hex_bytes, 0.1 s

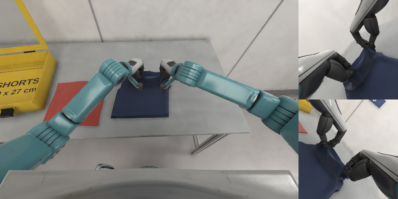R 71 482 433, -7 97 24, -30 -25 92, 0, tips 19 45 122, 21 57 126, 5 49 122. L -48 481 436, 8 97 23, -35 24 -91, 0, tips 20 -45 122, 22 -56 126, 5 -52 124. Base. Head 0 58. Camera 603, 0 85 53, 100 0 0

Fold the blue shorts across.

800800800800800800FFF800800800800800800800800800800800800800800800FFF8008008008008008008008008007E2806800800800
